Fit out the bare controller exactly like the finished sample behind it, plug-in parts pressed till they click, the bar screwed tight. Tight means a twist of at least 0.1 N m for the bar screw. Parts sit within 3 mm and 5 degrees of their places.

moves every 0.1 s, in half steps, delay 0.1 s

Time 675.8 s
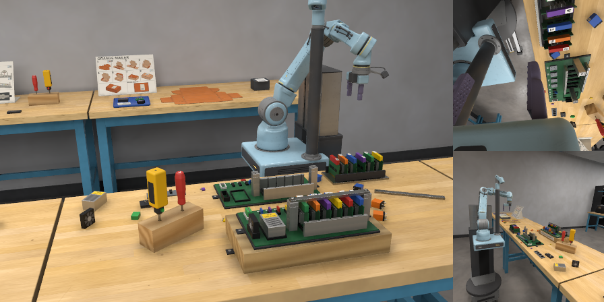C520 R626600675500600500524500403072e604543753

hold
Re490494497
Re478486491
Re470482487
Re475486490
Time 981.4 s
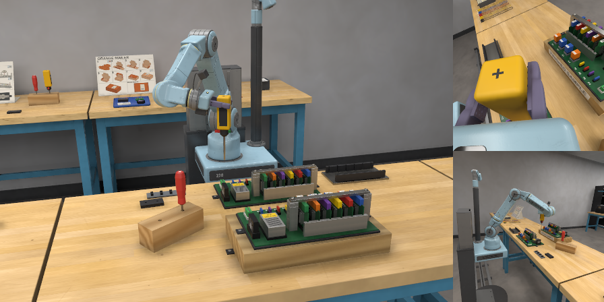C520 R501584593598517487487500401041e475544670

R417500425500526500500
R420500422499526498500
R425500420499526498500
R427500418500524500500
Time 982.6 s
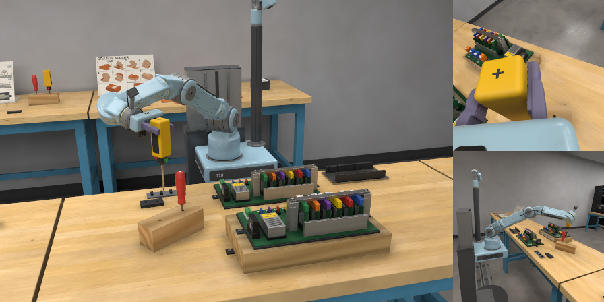C520 R452590539577517438437500422041e455581640

R486558454502518499500
R494548470502514499500
R499534484501508497500
R500518494
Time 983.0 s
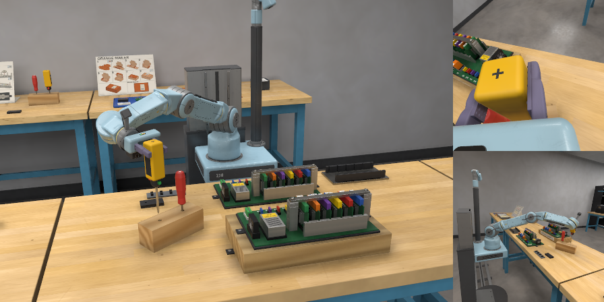C520 R448602529568517428427502432041e455590636

hold
hold
hold
R499504498
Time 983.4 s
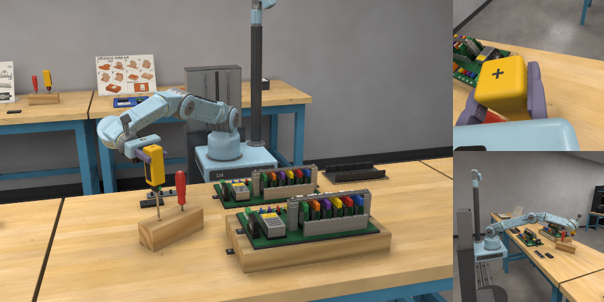C520 R448604528567516427426503433041e454591636

R499508498
R499514498
R500514500
R501510502
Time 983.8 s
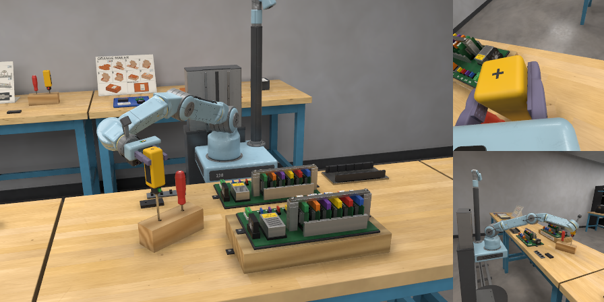C520 R448606528567516427426503433041e454593635

hold
hold
hold
R500508500
R500520500
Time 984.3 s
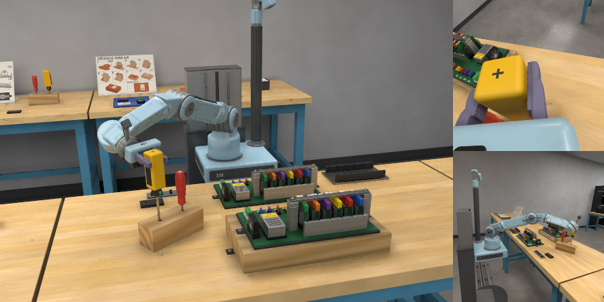C520 R448607528567516428426503433041e454592635

R498532501
R498540501
R498542501
R500540500
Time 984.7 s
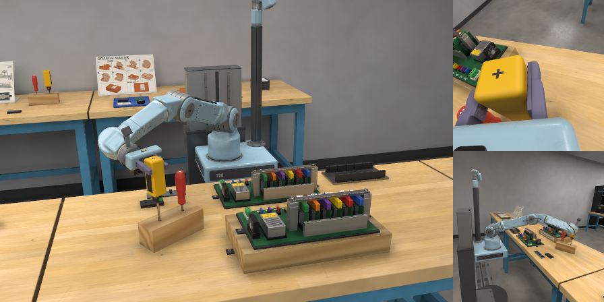C520 R448613528567516427426503433041e454594635

R498530501499500503500
R498520501
R498514501
hold
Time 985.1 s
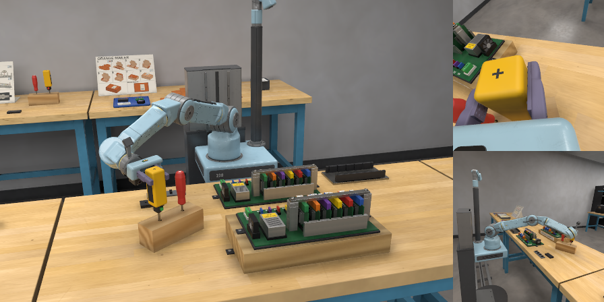C520 R448620528567516427426504433041e454596634

R497504499
hold
hold
R500500500500500500500
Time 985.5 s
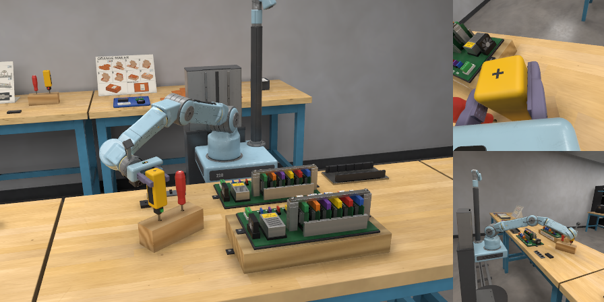C520 R448622528567516427426503433041e454597634

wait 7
R500500500500500500518
hold
hold
hold
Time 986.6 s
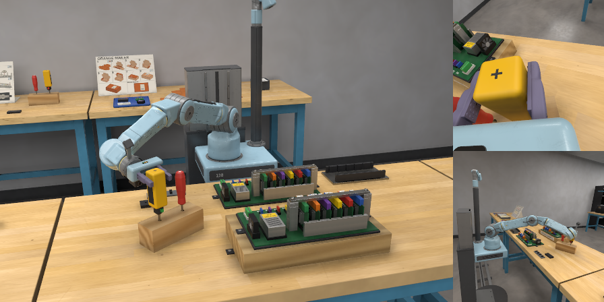C520 R448622528567516427426503433056e454596634

R499500498
R494498496
R492494494501500502500
R494480496
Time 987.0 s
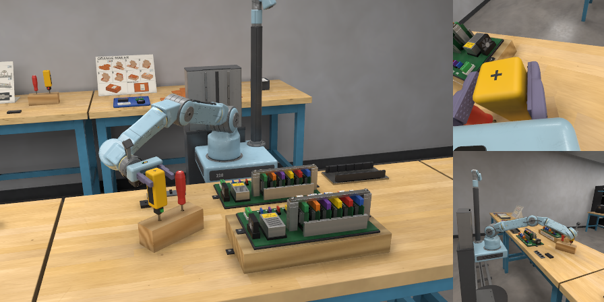C520 R448621527567516427426503433060e453597634

R497464499
R498454501
R496450506498500501500
R486448522497500503500
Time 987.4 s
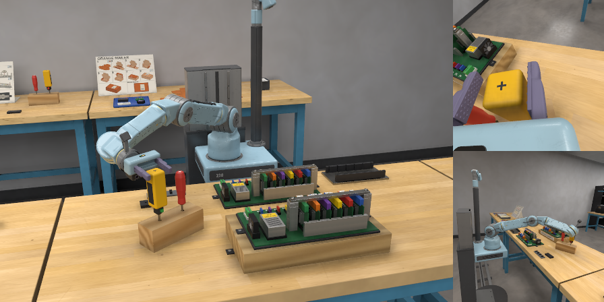C520 R447615527567517428426503433060e453597634

R475450538497500503512
R472446546
R473450543
R478460533501500497500
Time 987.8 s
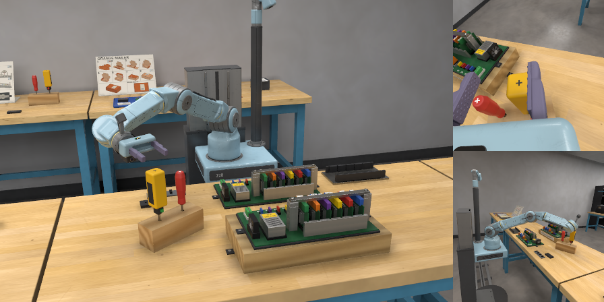C520 R443605533567516427426500433063e452586639

R485474522503500497500
R493488511
hold
hold
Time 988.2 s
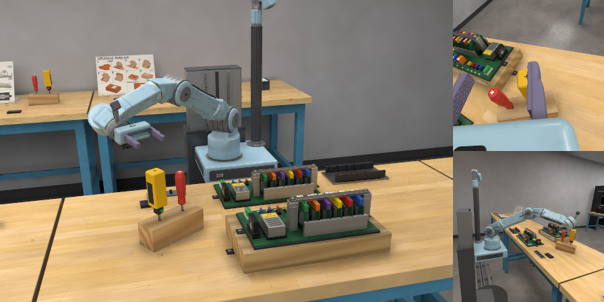C520 R439597539567517427426502433072e451581643

hold
hold
hold
hold
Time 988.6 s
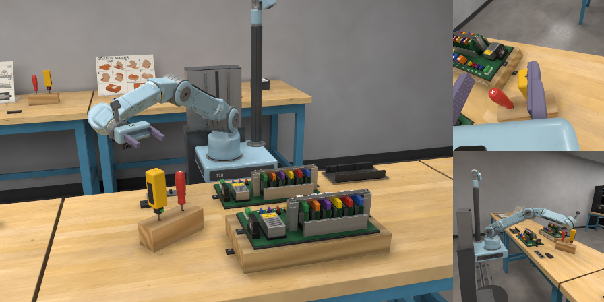C520 R439597539567517427426502433072e451581643

hold
hold
hold
hold
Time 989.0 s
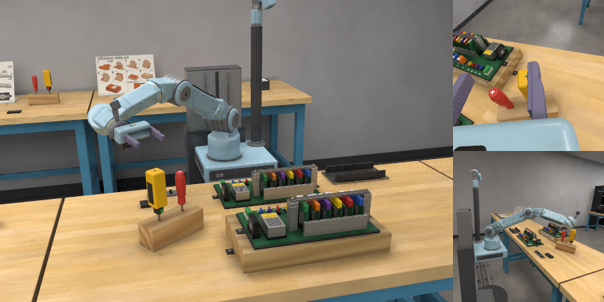C520 R439597539567517427426502433072e451581643

done
